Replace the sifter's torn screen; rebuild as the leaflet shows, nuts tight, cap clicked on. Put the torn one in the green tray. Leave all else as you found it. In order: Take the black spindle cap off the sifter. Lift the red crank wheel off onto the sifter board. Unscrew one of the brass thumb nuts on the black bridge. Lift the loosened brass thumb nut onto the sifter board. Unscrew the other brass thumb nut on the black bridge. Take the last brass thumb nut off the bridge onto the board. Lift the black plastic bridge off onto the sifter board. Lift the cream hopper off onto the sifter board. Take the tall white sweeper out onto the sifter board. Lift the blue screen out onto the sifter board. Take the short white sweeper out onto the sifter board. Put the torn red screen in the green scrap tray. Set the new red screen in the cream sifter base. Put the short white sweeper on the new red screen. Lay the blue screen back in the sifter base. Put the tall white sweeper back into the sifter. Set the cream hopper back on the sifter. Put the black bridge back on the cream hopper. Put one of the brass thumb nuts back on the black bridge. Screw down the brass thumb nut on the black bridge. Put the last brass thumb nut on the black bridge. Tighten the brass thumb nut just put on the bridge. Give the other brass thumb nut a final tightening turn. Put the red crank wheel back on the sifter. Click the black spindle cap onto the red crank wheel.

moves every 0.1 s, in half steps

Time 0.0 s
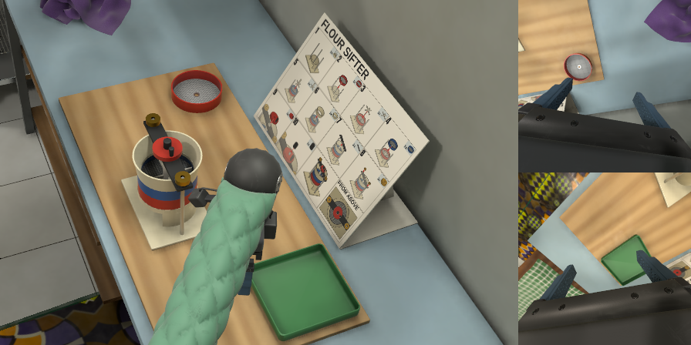C547 R511791467500600500501500600110e462754352 L473773651500600500501500600110e356762674

R498498497 L498496497
B495500500
B482500500
L492494499 B467500500
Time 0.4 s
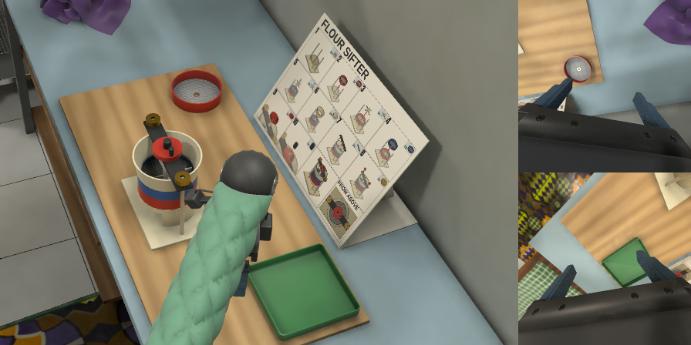C547 R510792467499600500501500600110e458754352 L471774651499600500501500600110e353762674

B456500500
B453501499
B458501499
B469500501
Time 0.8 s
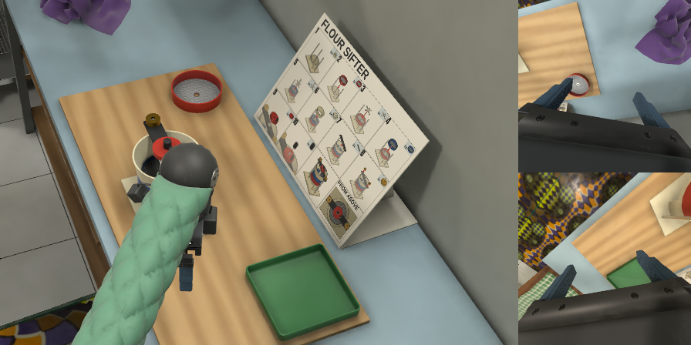C547 R486790467501600500501500600110e440754352 L447772651501600500501500600110e334763674

hold
R512506499
hold
hold
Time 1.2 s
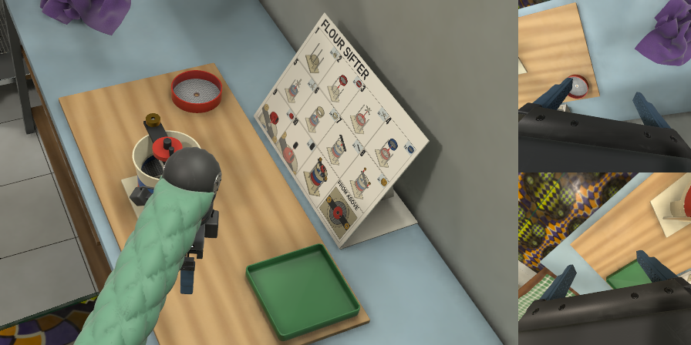C547 R488792468499600500501500600110e437754353 L449774652499600500500500600110e332761674

hold
hold
hold
hold
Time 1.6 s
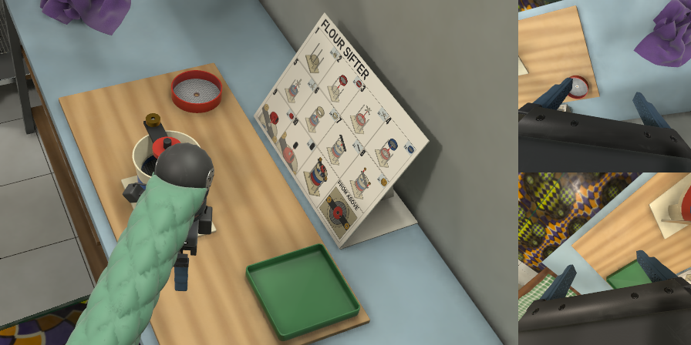C547 R486790468500600500500500600110e437754352 L446773652500600500500500600110e330762674

hold
hold
R503494498500526500500 L501496472500508500460
R510494497500552500500 L507498440500516500460
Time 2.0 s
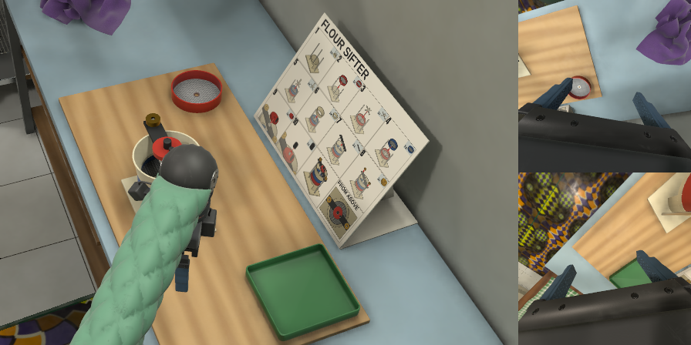C547 R487791468499600500513500599110e437754353 L448774648500600500504500600110e331762674

R518494494500574500500 L515502414500524500460
R525496494502592499500 L521504397500528500460
R528496494500598497500e508488517 L523504393500530500460
R526496495500598500500e508488517 L523504390499530498466
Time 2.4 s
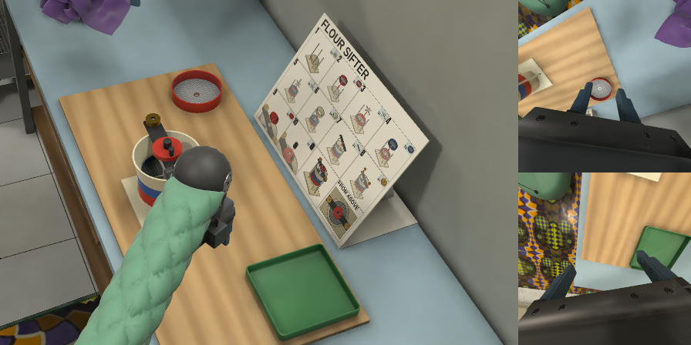C547 R493791467500600500572500569110e437752354 L453775627499600500525500597033e339754673

R525492496500600500500e509490518 L522504389499532498500
R524492495499598498500e509492518 L519504391499532498500
R525494494499598498500e509494518 L520504393499530498500
R526496495502600499500e509494518 L522504389499530498500
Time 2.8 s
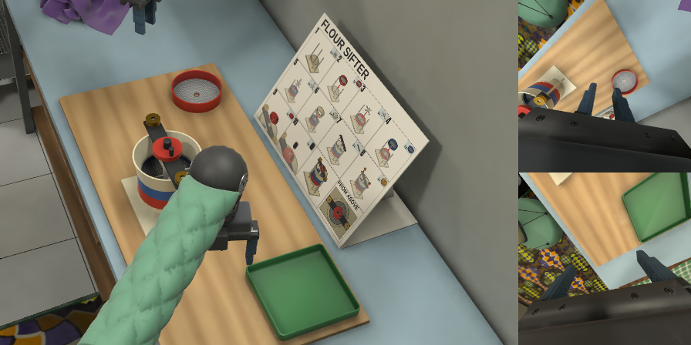C547 R498790466500600499599500511110e438749356 L458777607500600501544499590030e350743669

R526496495502600499500 L523504388498532501500
R525494494500600500500 L522504389500532500500
R526494495500600500500 L522506389499530498500
R525496496499598498500 L521506392499530498500
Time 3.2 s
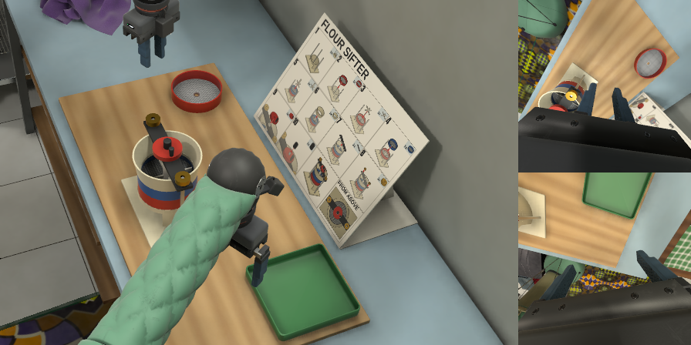C547 R505790466499600500575501434110e439746358 L464779580500600500565500576030e365732662

R525496496499598498500e510490523 L520506393499530498500e582456449
R526496495500602500500e508490521 L522506389499532498500
R525496494500600500500e510494523 L521506392498530501500
R525498494499600498500e510496523 L522508389498530501500
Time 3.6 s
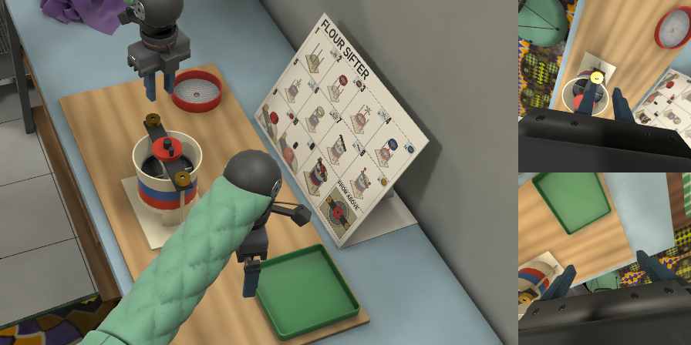C547 R511789465499600500510500400110e439743361 L470781557500600500581500559030e381723651

R526500495499596498500e510498523 L521510394499530498500
R522502496502592499500e511500522 L520510400499530498500
R515502496502572499500 L514510422499522498500
R508504497500550500500 L509508446499514498500
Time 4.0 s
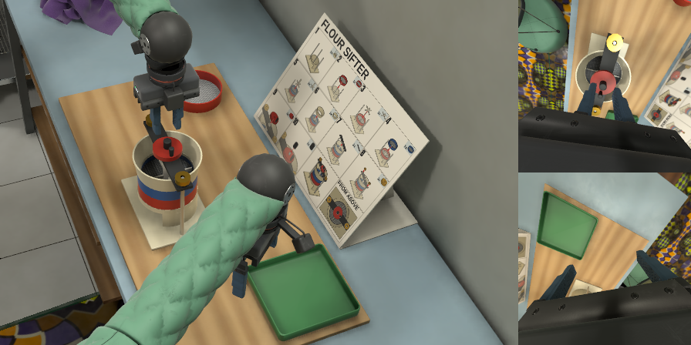C547 R516791464499600500452500412110e440742363 L474784538500600500591500542030e396717639

R502502499500526500500 L502502473499508498500
L498498491
hold
R496496498500500500500
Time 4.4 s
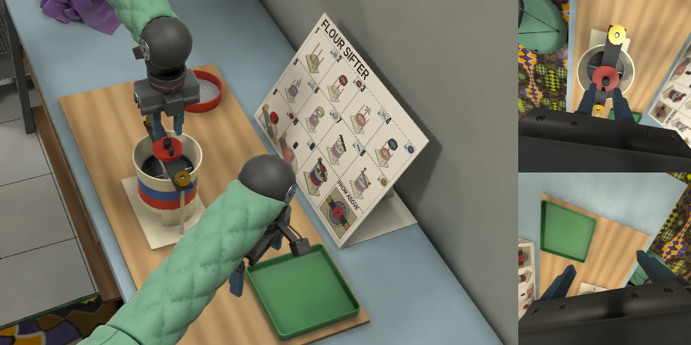C547 R516791465499600500445500416110e440742363 L474785536500600500592500540030e398718637

R498498497
hold
hold
R496496498 L496496498
L496494498
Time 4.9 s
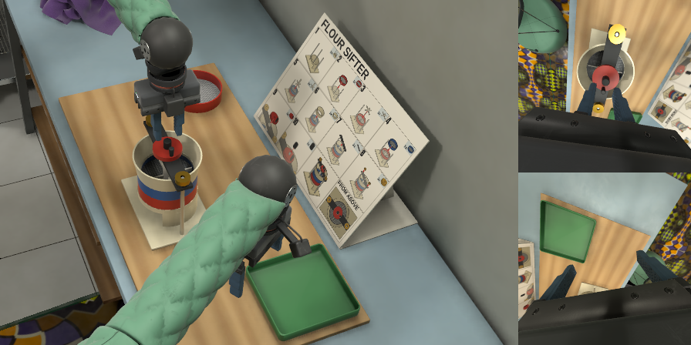C547 R516791464499600500445500416110e440742363 L474785536500600499592500540030e398718637

R496494498
hold
hold
R498498497
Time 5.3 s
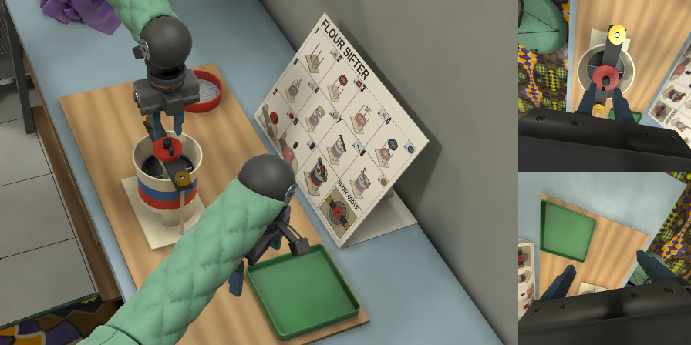C547 R516791464499600500445500416110e440741363 L474784536501600499592500540030e398718637

L497508500
L495530504501500502500
L496542505
L498538501
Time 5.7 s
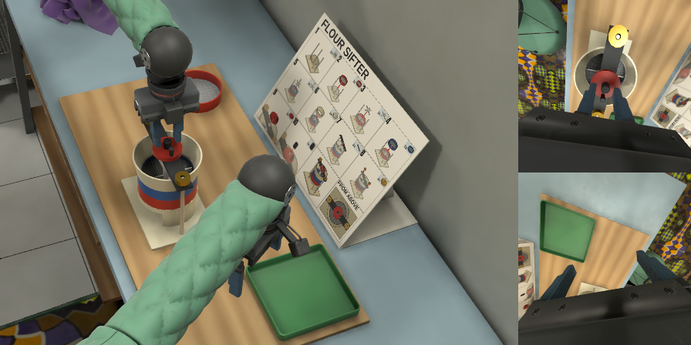C547 R516791464499600500445500416110e440742363 L474791537500600500592500540030e399720638

L499522498
L496508498e511504492
hold
hold
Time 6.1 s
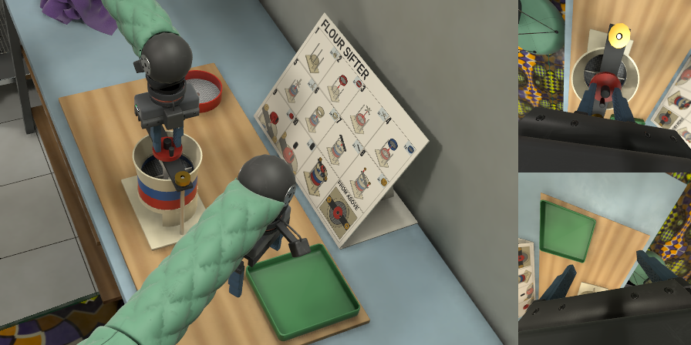C547 R516791464499600500445500416110e440742363 L474794537500600500592500540030e399721638

L499496498500500500470
L499496498
hold
hold
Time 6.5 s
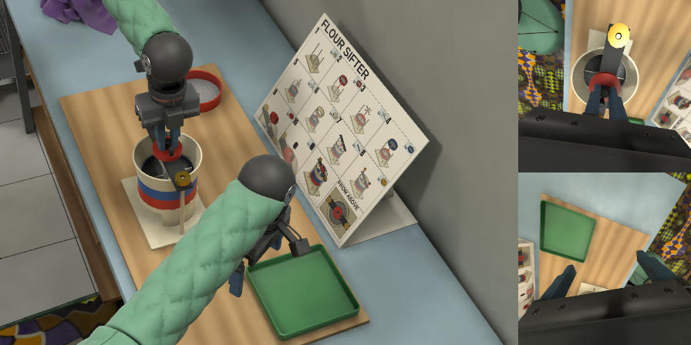C547 R516791464499600500445500416110e440742363 L474793537500600500592500540015e399721638

hold
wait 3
L500470500
L508446507
L533444530e501490494
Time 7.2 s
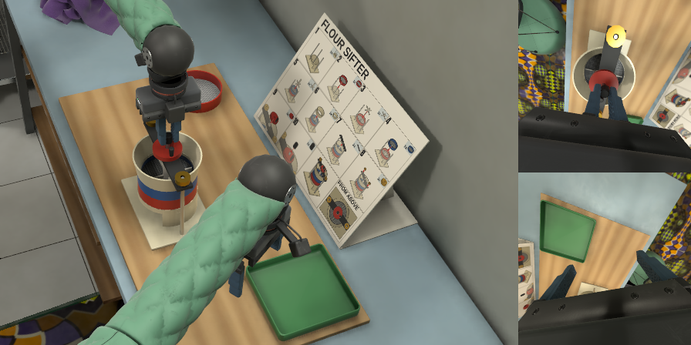C547 R516791464499600500445500416110e440742363 L475788538500600500592500540015e398720638

L558466554e505502496
L572496569e513518498
L572526566e520528497
L567550562e525534496
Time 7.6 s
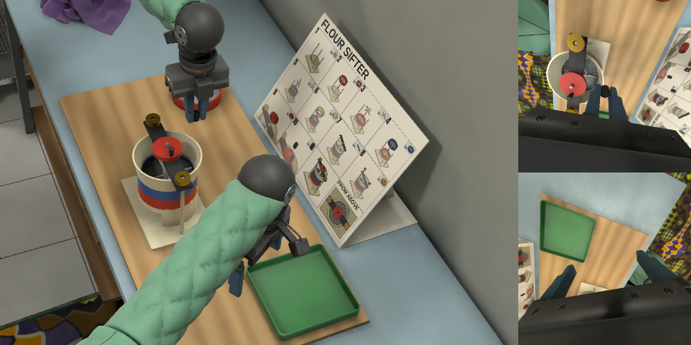C547 R516791464499600500445500416110e440742363 L489787551499600499592501540015e398722639

L560564557e528538494
L550576547e530542493
L543586540e533544490
L534594532e533546490
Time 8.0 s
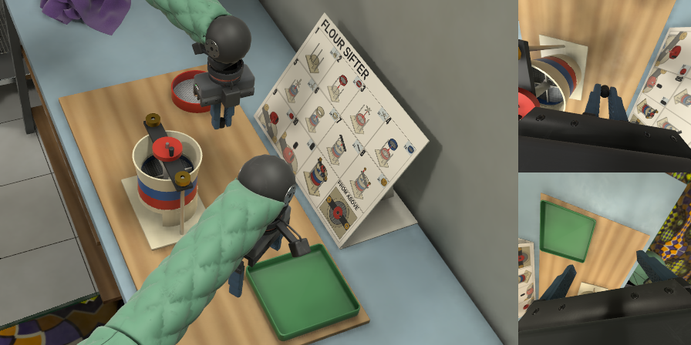C547 R516791464499600500445500416110e440742363 L501803563499600500592501540015e401730640

L525600524e533550490
L516604518e533548488
L511600512e534544485
L504586505e531540484
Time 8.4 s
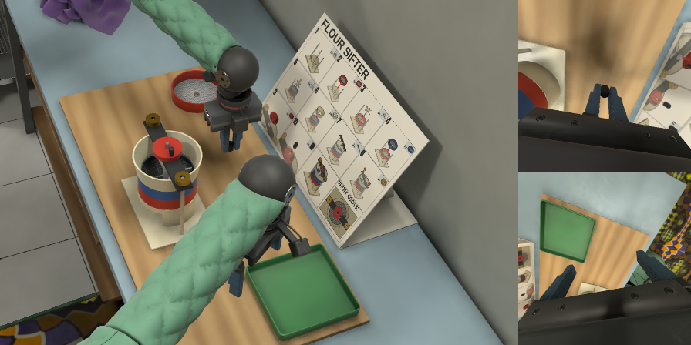C547 R516791464499600500445500416110e440742363 L505826567499600500592501540015e406738640

L500568500
L499544498
L496526498
L496510498
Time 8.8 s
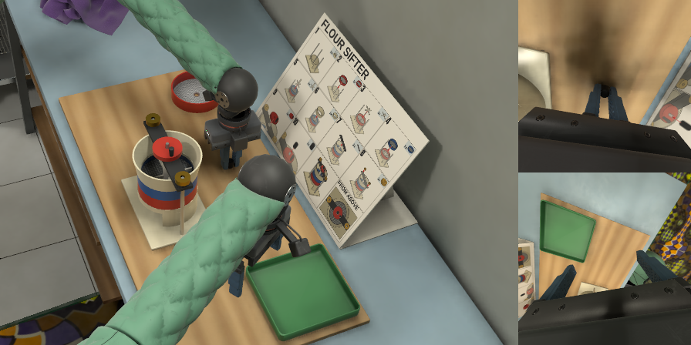C547 R516791464499600500445500416110e440742363 L506838568499600500592501540015e408743639

L499500498
hold
hold
L497498500500500500515
hold
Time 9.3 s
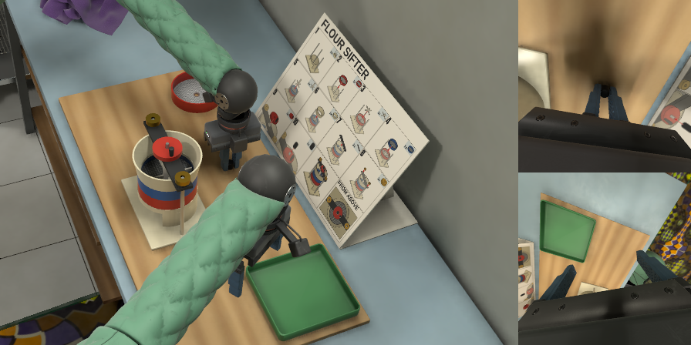C547 R516791464499600500445500416110e440742363 L506838568500600500592501540015e408743639

hold
L499496498
L498490497
L498466497
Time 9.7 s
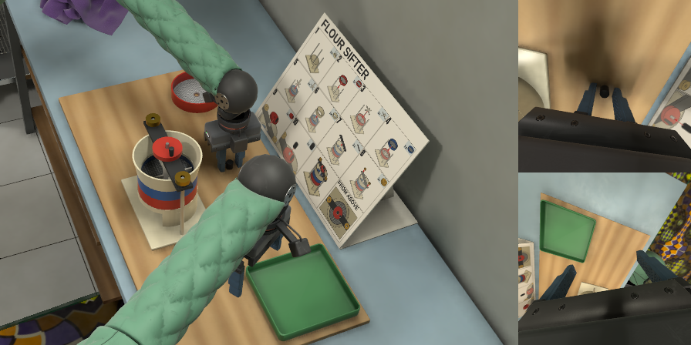C547 R516791464499600500445500416110e440742363 L506838568499600500592501540030e408743639

L498436497500500500540e504482492
L494408495500500500540e502466489
L488394491500500500523e498464491
L484388485e497466492
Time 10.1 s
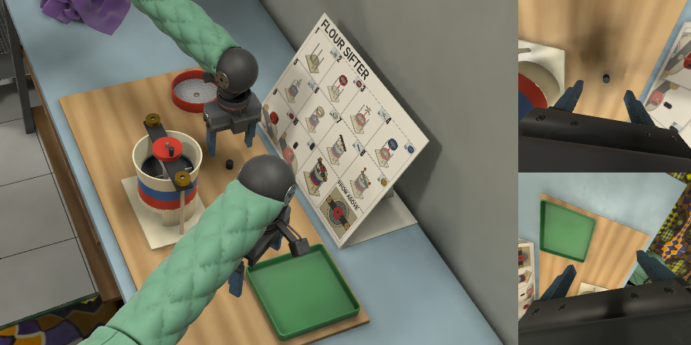C547 R516791464499600500445500416110e440742363 L505821567500600500592500540074e404736640

L477390480e499464488
L468394471
L461400462
L451404454e498464487
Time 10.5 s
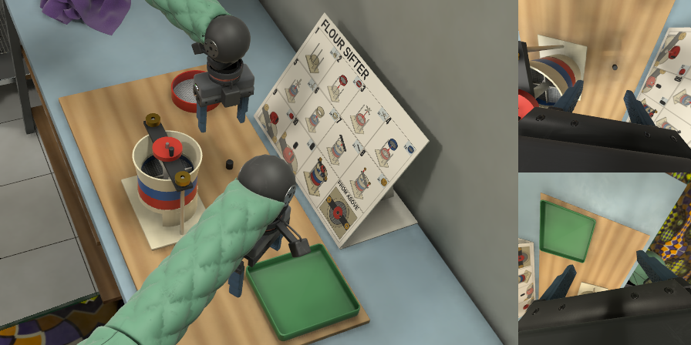C547 R516791464499600500445500416110e440742363 L499798561500600499592500540074e400728640

L442414446
L433428438
L426446431
L424472429e508476481
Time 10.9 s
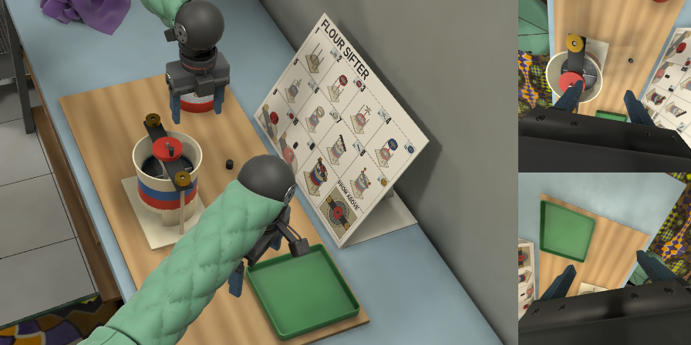C547 R516791464499600500445500416110e440742363 L485783548500600500592500540074e397721640

L426494431
L448518451
L471532472500500500500
L487524490
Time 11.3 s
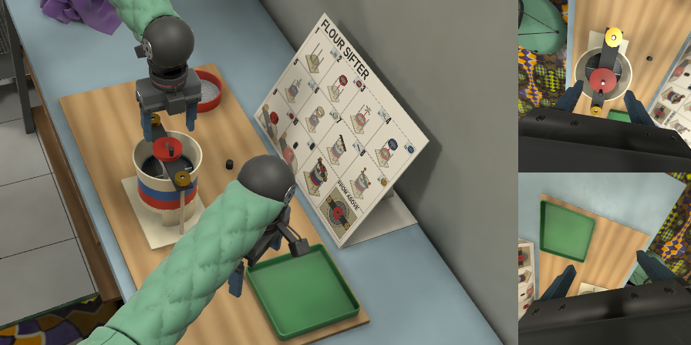C547 R516791464499600500445500416110e440742363 L474786538500600500592500540074e398719638

hold
hold
hold
hold
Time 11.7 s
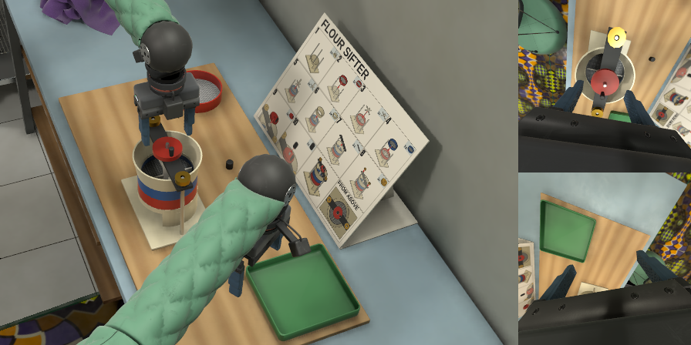C547 R516791464499600500445500416110e440742363 L474787537500600500592500540074e398719638

hold
L499520498
L499542498e520514490
L499542498
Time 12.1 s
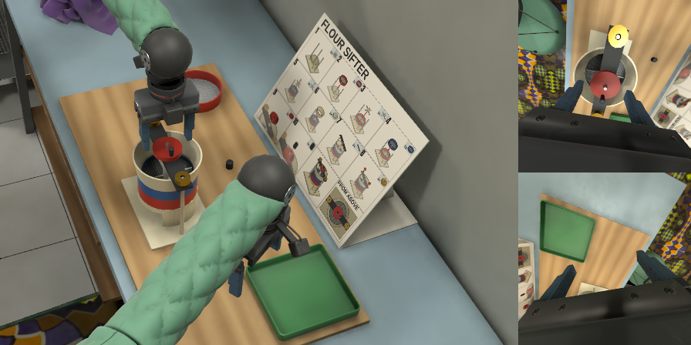C547 R516791464499600500445500416110e440742363 L474791537500600500592500540074e399721638

L498526497
L495514496
hold
hold
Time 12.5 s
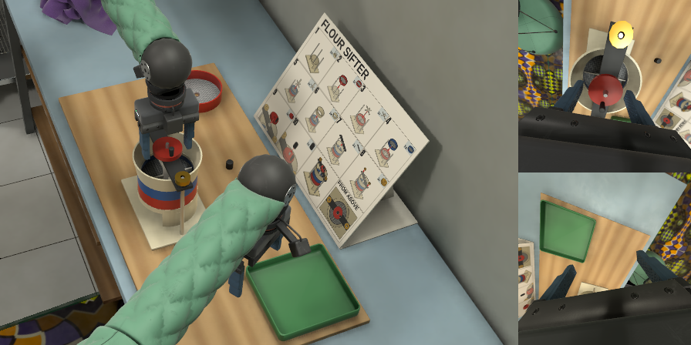C547 R516791464499600500445500416110e440742363 L474797537500600500592500540074e400722638

L499496498500500500460
L499496498500500500460
L499498498500500500460
hold
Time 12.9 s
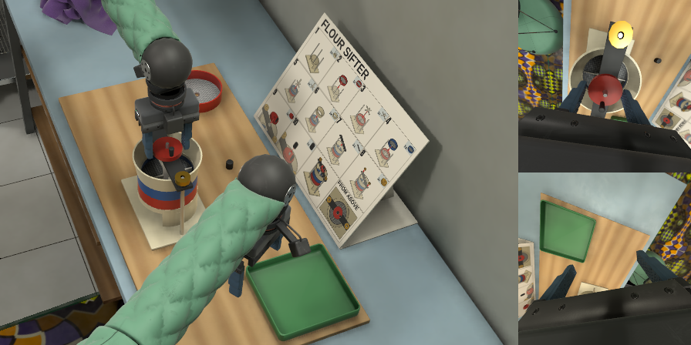C547 R516791464499600500445500416110e440742363 L474797537500600500592500540064e400722638

L496496498502500499460
L496496498502500499490
L498496497500500500490
L498496497500500500490
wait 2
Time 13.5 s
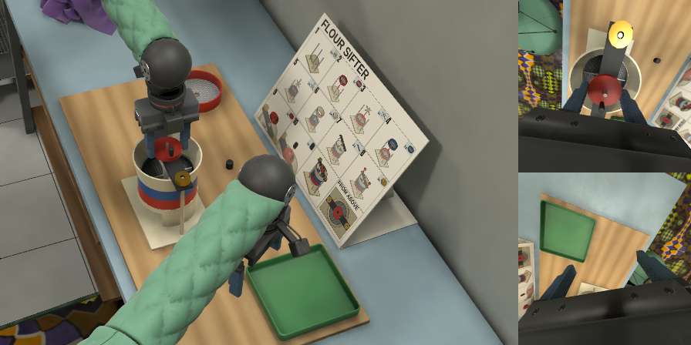C547 R516791464499600500445500416110e440742363 L474797537500600500592500540057e400722638

hold
hold
L498472497
L501448502
L521448524
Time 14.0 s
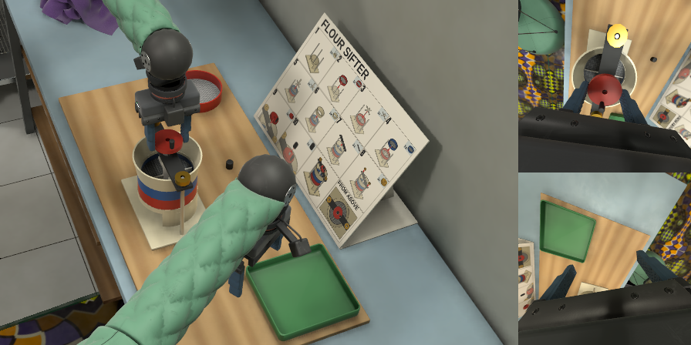C547 R516791464499600500445500416110e440742363 L475790538500600500592500540057e399721638

L542466549e498504504
L556496565e504512502
L561520572e510524503
L560538570e515534504
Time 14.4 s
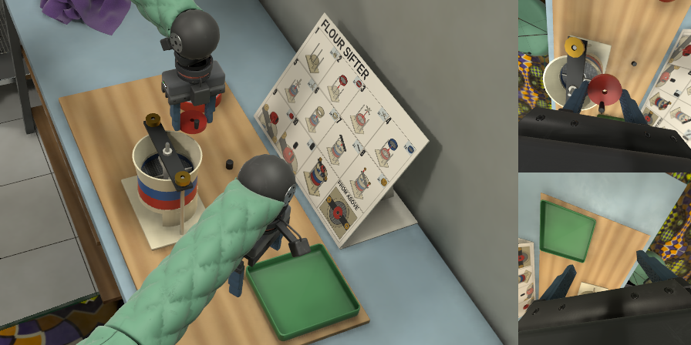C547 R516791464499600500445500416110e440742363 L485790550500600500592500540057e397723641

L558544567e518536501
L554550562e520532497
L552556559e524534495
L548562557e525536494
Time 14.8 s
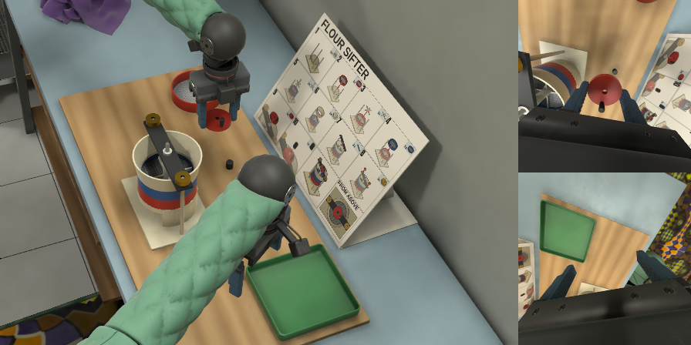C547 R516791464499600500445500416110e440742363 L498802565500600500592500540057e398729642

L548568557e528538491
L543572550e532542489
L538578544e532538486
L529582536
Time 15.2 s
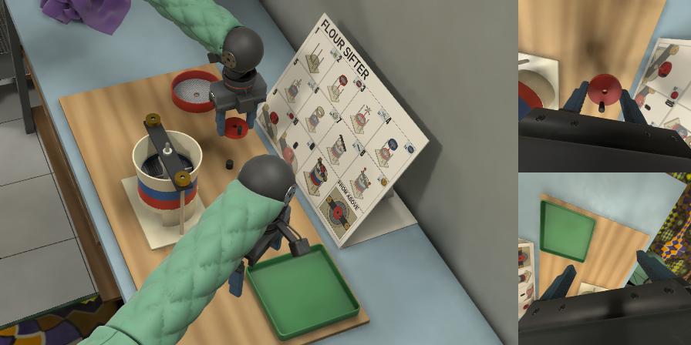C547 R516791464499600500445500416110e440742363 L508821578500600500592500540057e401737642

L522584526
L512574513
L504560505e528530484
L500536500e524520485
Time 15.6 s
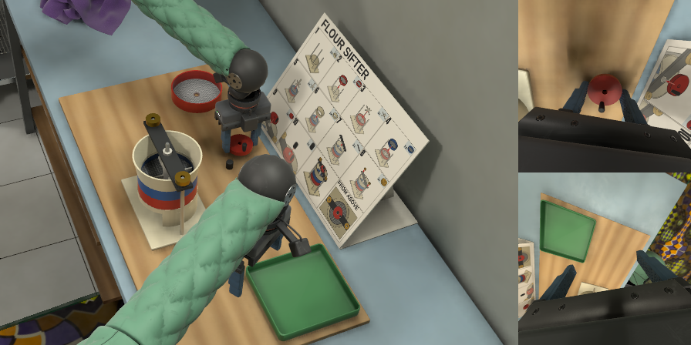C547 R516791464499600500445500416110e440742363 L511836581500600500592500540057e405744642

L499522498e521512484
Le519510486
hold
hold
hold
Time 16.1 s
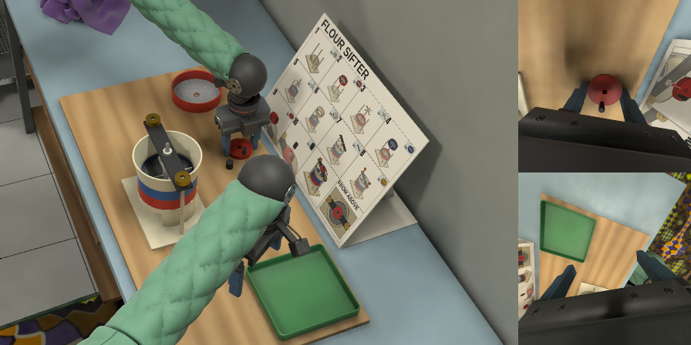C547 R516791464499600500445500416110e440742363 L511838581500600500592500540057e405745641

L496496498500500500517
hold
hold
L499496498
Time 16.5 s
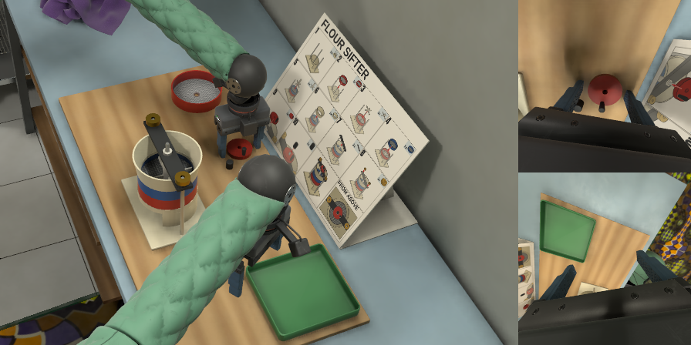C547 R516791464499600500445500416110e440742363 L511838581500600500592500540074e405745642

L499482498
L499454498
L495424494500520500500
L490404483500558500500e503474490
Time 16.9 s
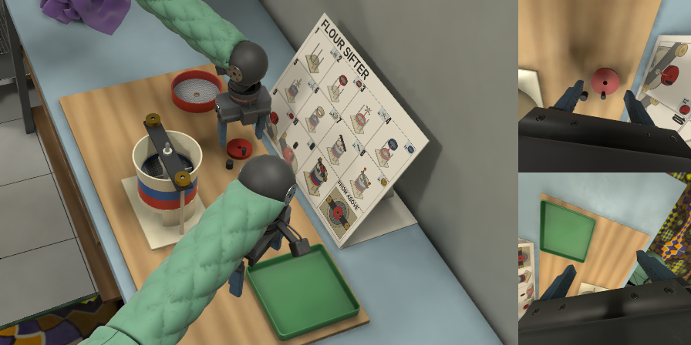C547 R516791464499600500445500416110e440742363 L511830580500600500594500535074e404742642

L482402466500586500468e506474488
L476402448500598500500e511476484
L468414434501600502500e514480482
L464424425501602502500e519482478
